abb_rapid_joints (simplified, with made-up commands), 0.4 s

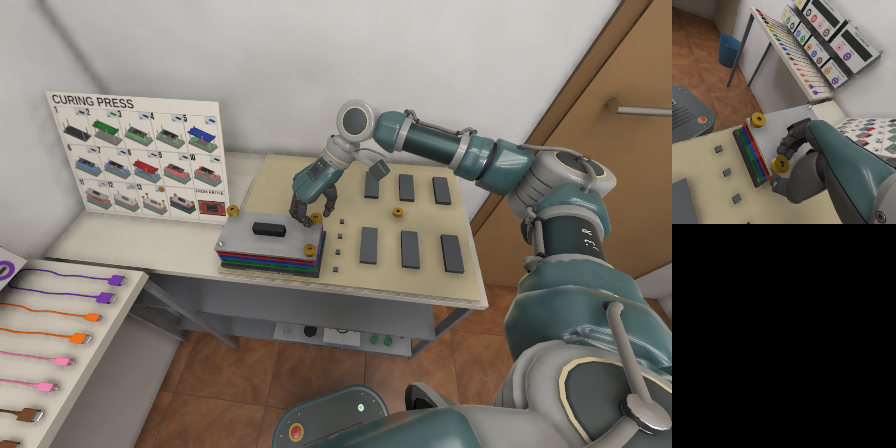R joints 72 50 -74 100 109 -71 -56, 483 -90 109, 0 0 -100, -17 99 0, 30, tips 15 25 124, 24 69 125, 6 69 125, -10 40 63, -22 40 58. Torso joints 607. Base. Head -17 53. Camera 124 -26 570, 57 -17 -80, -29 -96 0
MoveAbsJ [71.7,49.7,-74.2,99.6,108.6,-71.4,-56.0], v10, fine, tool0;
g_MoveTo 29.5;
Set_thumb [15.1,24.5,124.0];
Set_index [23.5,69.4,125.0];
Set_middle [6.5,68.7,124.7];
Set_ring [-10.3,40.3,63.3];
Set_little [-22.1,39.6,57.7];
Set_torso [607.4];
Set_base [0.0,0.0,0.0];
Set_head [-17.1,53.3];

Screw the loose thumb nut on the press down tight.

MoveAbsJ [76.5,33.7,-77.6,81.8,113.9,-102.9,-102.4], v200, fine, tool0;
g_MoveTo 21.6;
Set_thumb [15.2,28.5,124.0];
Set_index [23.5,65.4,125.0];
Set_middle [6.5,64.7,124.7];
Set_ring [-10.3,40.3,66.3];
Set_little [-21.1,38.6,59.7];
Set_base [0.0,0.1,0.0];
Set_head [-17.0,53.3];
